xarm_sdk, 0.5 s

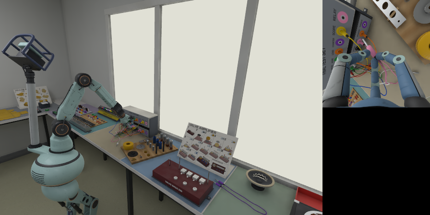R 462 -287 168, 52 -20 -83, -74 38 -55, 12, tips 0 -25 146, 8 3 144, -9 0 144. Base. Camera -872 -1080 857, 89 33 -31, 35 -94 2
arm.set_servo_cartesian([461.6, -286.5, 167.7, -146.3, 2.4, -115.2])
arm.set_gripper_position(73)
arm.move_thumb(0.0, -24.6, 146.5)
arm.move_index(8.0, 3.0, 143.7)
arm.move_middle(-9.1, 0.3, 143.8)
base.move(0.0, 0.0, 0.0)

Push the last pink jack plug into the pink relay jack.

arm.set_servo_cartesian([505.7, -332.5, 157.7, -141.4, 4.7, -112.3])
arm.set_gripper_position(0)
arm.move_thumb(0.0, -24.8, 146.5)
arm.move_index(-2.5, 1.0, 138.6)
arm.move_middle(2.7, -0.9, 137.8)
